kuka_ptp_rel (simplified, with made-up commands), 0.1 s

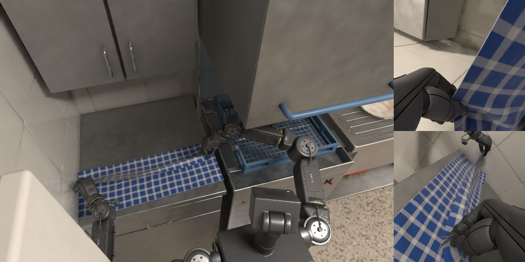R joints 106 22 -86 85 113 -65 -25, 513 47 177, 10 -1 -99, 6 100 -1, 0, tips 12 36 104, 18 43 106, 4 43 106, -11 38 102, -23 39 92. L joints 107 104 -102 111 8 -35 55, 500 593 183, 60 56 -57, -69 0 -72, 0, tips 13 -38 104, 18 -43 106, 4 -36 104, -11 -38 102, -23 -40 92. Torso joints 562. Camera -178 266 1188, 63 -15 -76, -25 -97 -1

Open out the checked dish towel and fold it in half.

R: PTP_REL {A1 -0.89, A2 0.81, A3 0.09, A4 1.62, A5 0.14, A6 0.78, A7 1.11}
L: PTP_REL {A1 -0.26, A2 2.00, A3 -0.57, A4 1.33, A5 -1.00, A6 0.54, A7 0.32}
